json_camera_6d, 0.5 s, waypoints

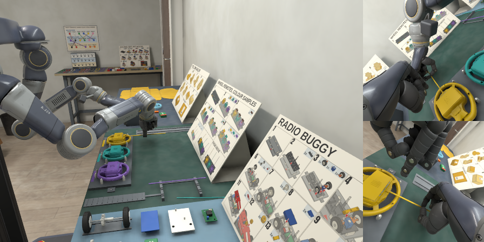R -163 67 1123, -1 91 42, -6 -42 91, 0, tips 18 38 107, 19 52 108, 7 44 68, -10 41 61, -21 40 55. L -252 5 1100, 30 87 38, -95 25 18, 0, tips 21 -44 80, 17 -48 125, 6 -43 75, -10 -40 66, -22 -39 60. Base. Camera 473, -2 -94 -34
{"right": {"position": [-0.163, 0.067, 1.123], "rotation": [-0.998, 0.016, -0.059, -0.060, -0.416, 0.907], "gripper": 0.000, "thumb": [0.018, 0.038, 0.107], "index": [0.019, 0.052, 0.108], "middle": [0.007, 0.044, 0.068], "ring": [-0.010, 0.041, 0.061], "little": [-0.021, 0.040, 0.055]}, "left": {"position": [-0.252, 0.005, 1.100], "rotation": [-0.060, 0.416, -0.908, -0.952, 0.250, 0.177], "gripper": 0.000, "thumb": [0.021, -0.044, 0.080], "index": [0.017, -0.048, 0.125], "middle": [0.006, -0.043, 0.075], "ring": [-0.010, -0.040, 0.066], "little": [-0.022, -0.039, 0.060]}, "base": [0.000, 0.000, 0.000]}

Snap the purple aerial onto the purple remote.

{"right": {"position": [-0.163, 0.068, 1.124], "rotation": [-0.998, 0.024, -0.056, -0.061, -0.414, 0.908], "gripper": 0.006, "thumb": [0.017, 0.033, 0.107], "index": [0.018, 0.062, 0.108], "middle": [0.006, 0.043, 0.074], "ring": [-0.010, 0.040, 0.064], "little": [-0.022, 0.040, 0.058]}, "left": {"position": [-0.252, 0.005, 1.099], "rotation": [-0.062, 0.418, -0.906, -0.954, 0.244, 0.177], "gripper": 0.000, "thumb": [0.021, -0.044, 0.080], "index": [0.017, -0.049, 0.125], "middle": [0.006, -0.043, 0.075], "ring": [-0.010, -0.040, 0.066], "little": [-0.022, -0.038, 0.061]}, "base": [0.000, 0.000, 0.000]}
